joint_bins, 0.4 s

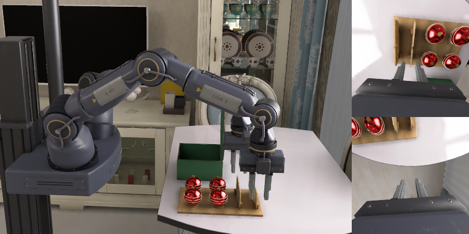R joints 4 55 -23 49 -1 72 74, 624 -372 889, 0 0 -100, 100 -2 0, 27. L joints -35 81 -17 34 -1 76 120, 597 -116 849, 0 0 -100, -100 1 0, 27. Torso joints 486. Base. Camera 451 -1414 1413, -5 96 -29, 100 5 1

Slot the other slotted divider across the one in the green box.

128 128 128 128 128 128 128 63 129 131 128 136 128 117 128 63 128 128 128 128
